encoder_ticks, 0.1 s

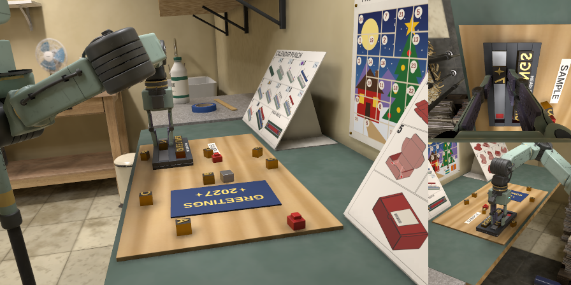R joints 40 108 -79 126 -69 88 -2, 557 168 909, 0 0 -100, 100 -1 0, 31. Torso joints 619. Camera 584 -831 1177, 12 95 -28, 99 -14 -7
2499,3274,1150,3482,1262,3051,2029,31,619

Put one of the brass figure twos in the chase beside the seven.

2504,3286,1173,3469,1285,3066,2029,34,619
